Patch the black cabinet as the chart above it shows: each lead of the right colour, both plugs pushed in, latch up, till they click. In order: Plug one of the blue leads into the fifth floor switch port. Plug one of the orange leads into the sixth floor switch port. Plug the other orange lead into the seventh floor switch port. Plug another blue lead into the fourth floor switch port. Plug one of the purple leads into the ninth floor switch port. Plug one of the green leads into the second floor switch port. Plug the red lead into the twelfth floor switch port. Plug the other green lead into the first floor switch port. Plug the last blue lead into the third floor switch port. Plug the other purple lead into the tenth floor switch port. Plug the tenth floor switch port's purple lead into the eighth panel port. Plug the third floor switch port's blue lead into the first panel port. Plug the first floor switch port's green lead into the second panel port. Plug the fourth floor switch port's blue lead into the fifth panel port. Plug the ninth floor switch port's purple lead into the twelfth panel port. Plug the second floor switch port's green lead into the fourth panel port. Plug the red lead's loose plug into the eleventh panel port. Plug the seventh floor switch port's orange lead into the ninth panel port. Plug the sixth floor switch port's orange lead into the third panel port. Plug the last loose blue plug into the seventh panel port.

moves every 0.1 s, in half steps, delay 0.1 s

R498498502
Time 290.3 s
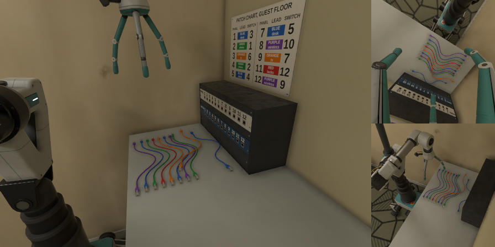C524 R467514388500600500473500596175t500404700i583548700m417548700e456459299

R501512496t500506500i495497500m505497500
R508532487t500512500i490494500m510494500
R513548479t500511500i490494500m510494500
R515552476t500511500i491495500m509495500
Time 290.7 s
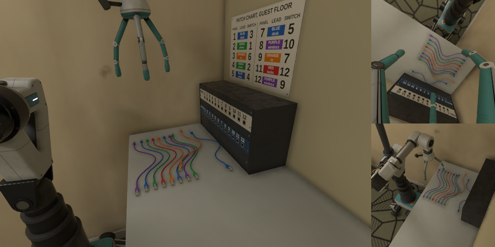C524 R468518386500600500472500596160t500414700i575543700m425543700e456460298

R511540481t500511500i490495500m510495500
R505522491t500511500i491495500m509495500
R500508498t500511500i491495500m509495500
Rt500511500i491494500m509494500
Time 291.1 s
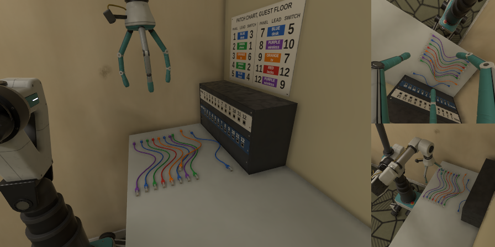C524 R470524383500600500473500596128t500430700i561536700m439536700e459464294

Rt500511500i491494500m509494500
Rt500511500i490494500m510494500
Rt500511500i490495500m510495500
Rt500511500i490495500m510495500
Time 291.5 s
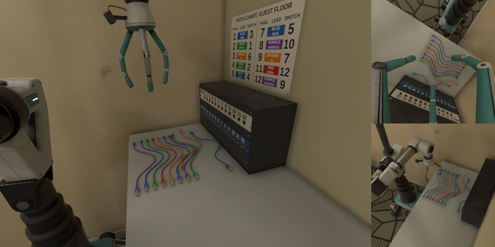C524 R470524383500600500473500596102t500444700i550529700m450529700e459464294

R496496503t500512500i490494500m510494500
R494496503t500512500i490494500m510494500e496496499
Rt500512500i490494500m510494500
R496496503t500512500i489494500m511494500
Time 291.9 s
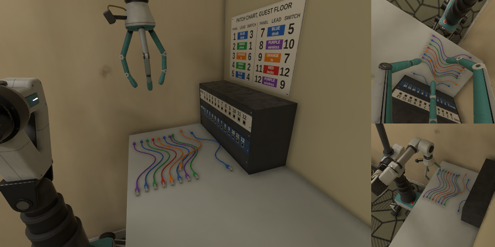C524 R470524383500600500473500596071t500460700i537521700m463521700e459463294

Rt500513500i489494500m511494500
Rt500513500i489494500m511494500
Rt500513500i489493500m511493500
Rt500506500i489493500m511493500
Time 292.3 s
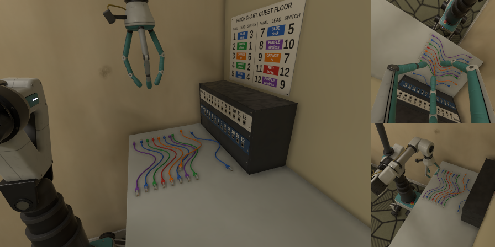C524 R470524384500600500473500596038t500477700i523513700m477513700e458463294

R496492501t500505500i495497500m505497500e511510495
R494482501t500502499i498499499m502499499e525518497
R494470501500500498500t500507498i493496498m507496498e531516498
R496458501t500501500i498499500m502499500e530508500
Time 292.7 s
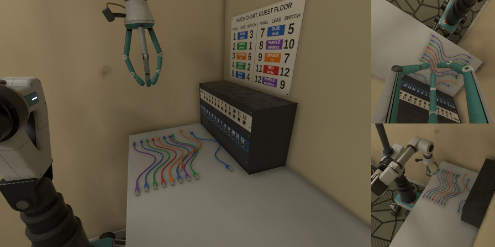C524 R470522384500600500472500596018t500486699i514508699m486508699e461464294

R496446501t500503500i496498499m504498499e526498503
R496436501t500498501i502501501m498501501e524492505
R496436501e519486507
R498438502e513480506
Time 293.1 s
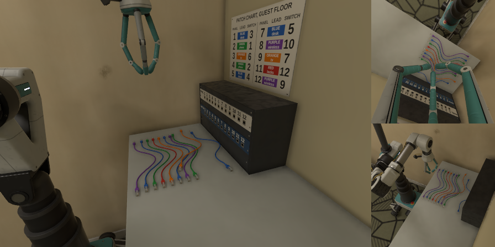C524 R469512383501600501473500596016t500486699i513507699m487507699e465463295

R498446502t500499500e510478503
R498450502e508476503
R498454502e508474501
R498450502e508472501
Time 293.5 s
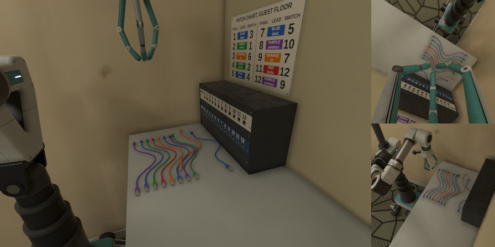C524 R469504383500600500472500596018t500485700i513507700m487507700e466459296

R498446502e508470501
R498444502e508468503
R498444502e508468503
R498444502e508468503
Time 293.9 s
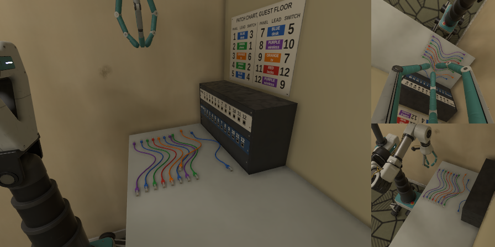C524 R469495383500600500473500596018t500485700i513507700m487507700e467454297

R498448502e508468503
R497446504e508468503
R497448504e508468503
R497448504e508468503
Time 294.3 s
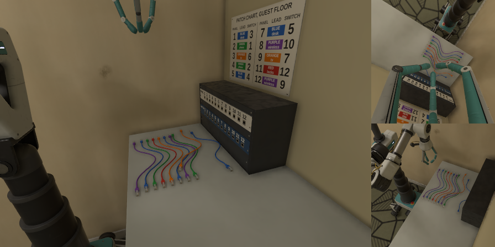C524 R470485384500600500473500596018t500485700i513507700m487507700e468446299

R498450502e508470503
R498452502e510472503
R498448502e510472503
R498448502e511474506
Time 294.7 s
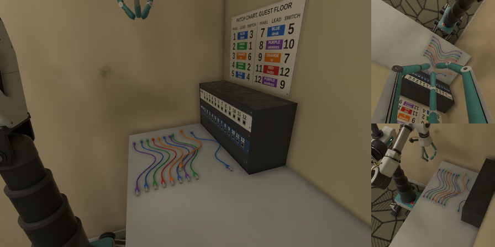C524 R470478384500600500473500596018t500485700i513507700m487507700e469442300

R496454501500500502500e513478506
R496464501e514484504
R498476502e514496504
Re510504503
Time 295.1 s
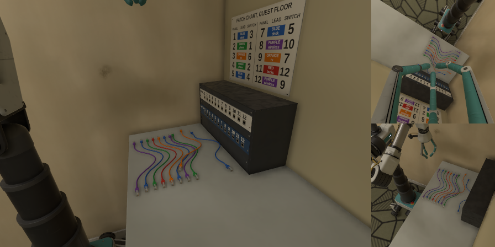C524 R470470383500600500473500596018t500485700i513507700m487507700e471437301

hold
hold
hold
B500504500
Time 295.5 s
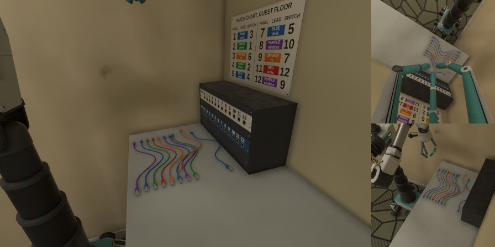C524 R470470384500600500472500596018t500485699i513507700m487507700e472438302

B500515500
R495498505 B500531500
B500544500
B500550501
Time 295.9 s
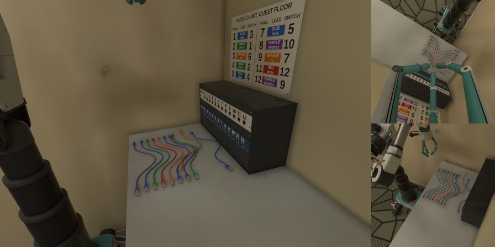C524 R469470388499600501473499596018t500485700i513507700m487507700e471437309

B500546501
B500532500
B500513500
hold
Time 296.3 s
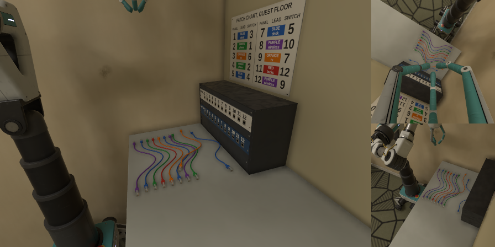C524 R461470414500600499472501596018t500485699i513507700m487507700e465437327

hold
hold
hold
hold
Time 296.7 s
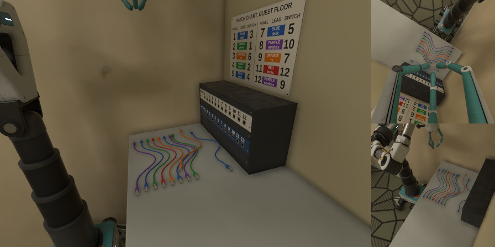C524 R464470404499600501473499596018t500485699i513507700m487507700e466438324

hold
hold
hold
hold
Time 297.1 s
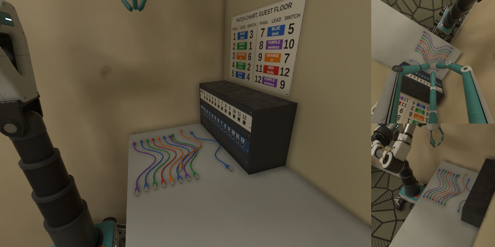C524 R463470409500600500472500596018t500485699i513507700m487507700e465437327

hold
hold
hold
hold
